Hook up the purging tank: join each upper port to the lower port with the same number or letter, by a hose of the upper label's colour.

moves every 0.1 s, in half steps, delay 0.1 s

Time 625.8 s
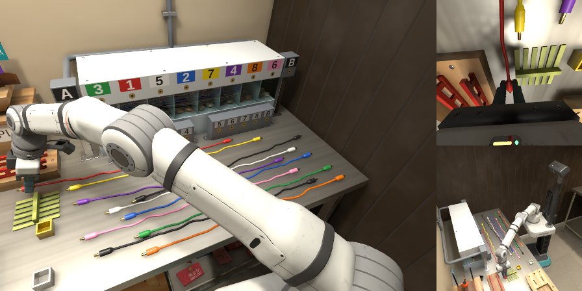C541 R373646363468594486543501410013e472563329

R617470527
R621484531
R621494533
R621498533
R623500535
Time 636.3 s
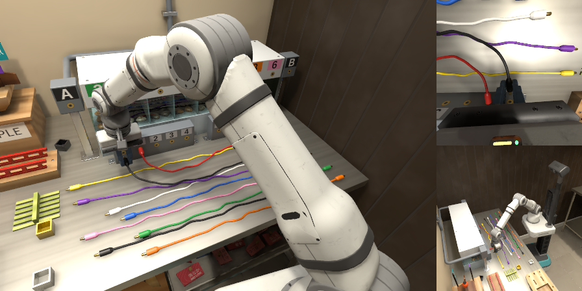C541 R435641389497600505411499454013e496532335

R494510512
hold
hold
hold
hold
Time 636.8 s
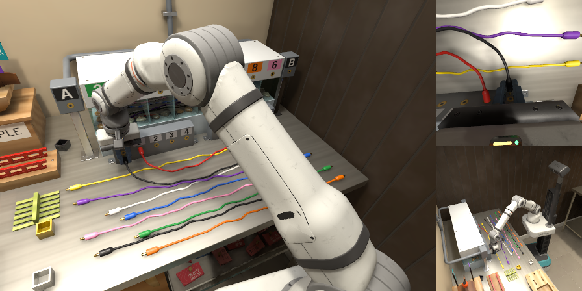C541 R433643392497600505410499457013e495536337

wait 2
R500494500
R500490502498500498500
R498492504
R496498506
R496500508
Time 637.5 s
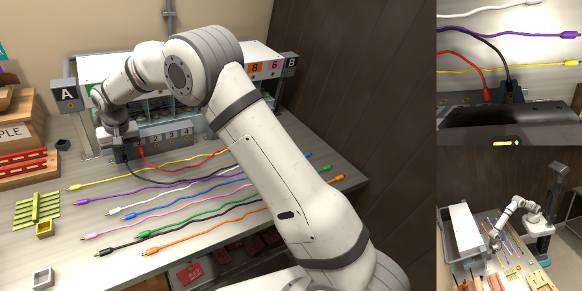C541 R433642393498600504410500457013e495536337

R496498510
R496498510
R496500510
hold
hold
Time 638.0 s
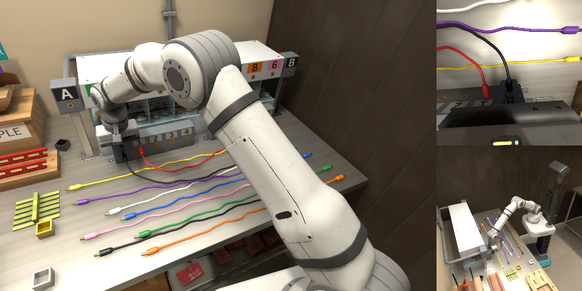C541 R432642394498600503410500457013e494538338

R498498504
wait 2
R494498510
R492498518
R489498524
R489498526
R487498528
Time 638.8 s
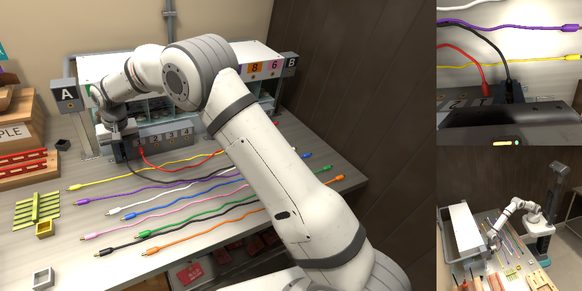C541 R431642396499600502410500457013e493540340

R487500530
R487500532
R485500532508500506500
hold
R489498524
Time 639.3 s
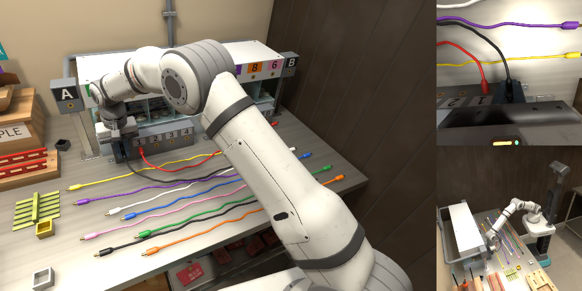C541 R431642397500600501410500457013e493542341

R494498510
R502498498
R502498496
hold
hold
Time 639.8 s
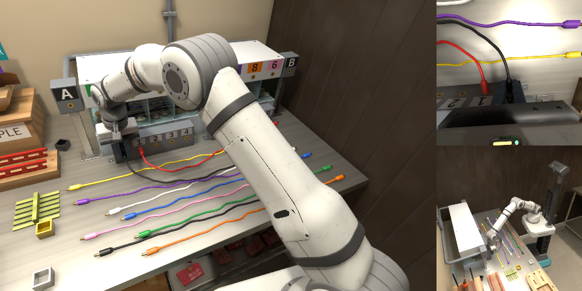C541 R431642397497600504410499457013e494539339

R502496496500500500510
R502496496500500500508
hold
hold
hold
hold
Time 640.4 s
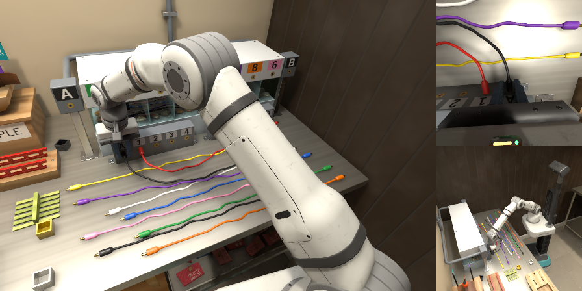C541 R431642396497600504410499457021e494539339

R504496492
R509486480498500500500
R521472461498504500500
R539456441498510500500
R564446438498514500500
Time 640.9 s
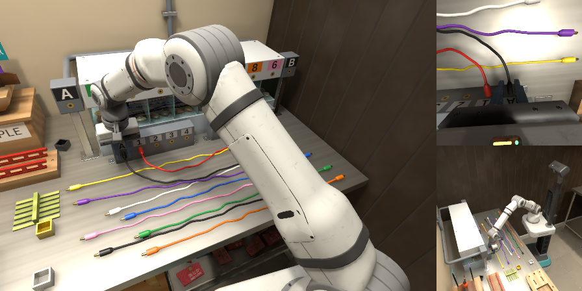C541 R433639392497600503409499458021e496534336

R591444452498518502500
R610454479496522502500
R620468507496524502500
R621482531496526502500
R619492547496528504500
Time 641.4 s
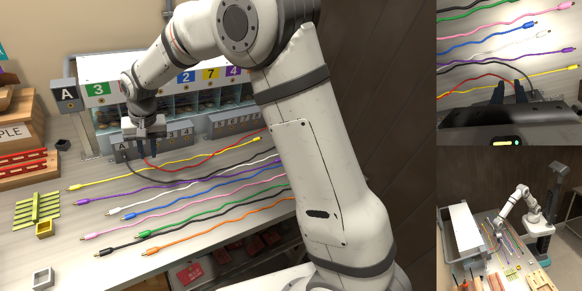C541 R458626384496600502403496475021e514515327

R615498555496530504500
R616500559498530502500
R614500559498530502500
R611500557498532504500
R611500557498532504500
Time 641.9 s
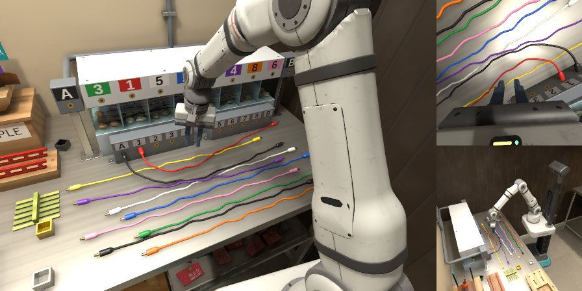C541 R489625399492600500400492502021e530511332

R614500559500532504500
R612500559500532504500
R611500557500532504500
R611500557500532504500
R611500557500532504500
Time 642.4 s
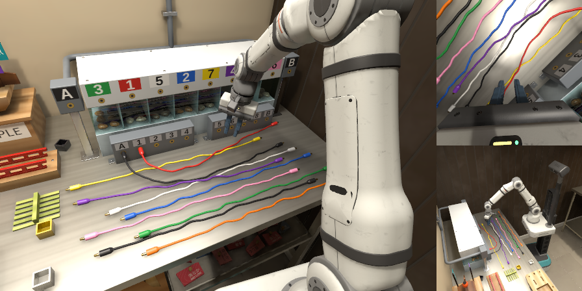C541 R520626415488599502406487532021e544513339

R612500559500532504500
R612498559502530504500
R612500559502528504500
R612504561502528504500
R606512569502528504500
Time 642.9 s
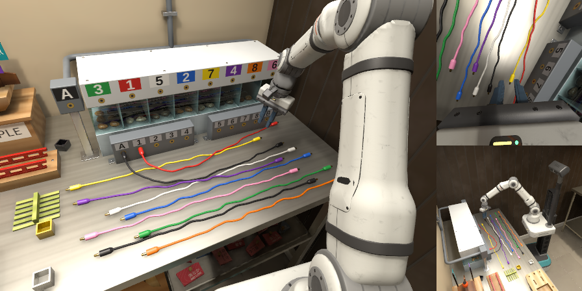C541 R548625430484599506418483555021e558519348

R594522580502526504500
R572536588502524504500
R546552597502522502500
R520558590502518502500
R496556574502514502500
